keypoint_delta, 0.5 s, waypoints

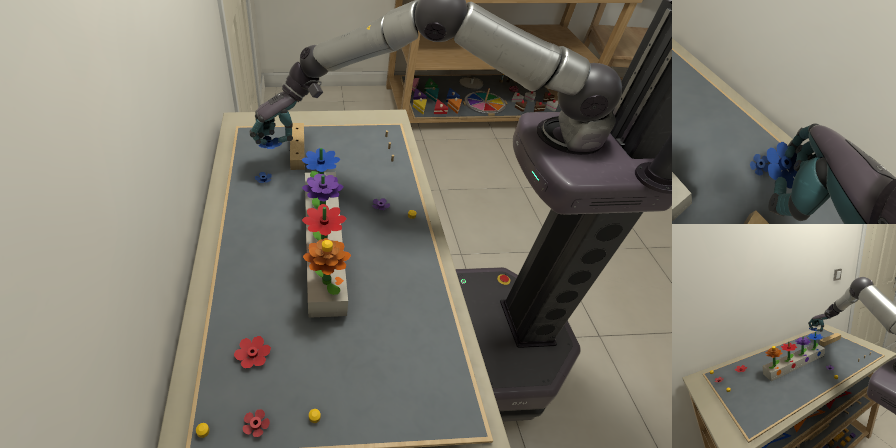R -153 718 982, -5 98 -20, -95 -11 -31, 18, tips 17 23 106, 17 68 108, 6 44 68, -10 41 60, -22 40 54. Base. Camera 819, 1 72 70, 100 -2 0

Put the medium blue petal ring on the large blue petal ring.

R567426428499499500509500499t500502499i501496498m500500500r500501499l501500499 B500500500
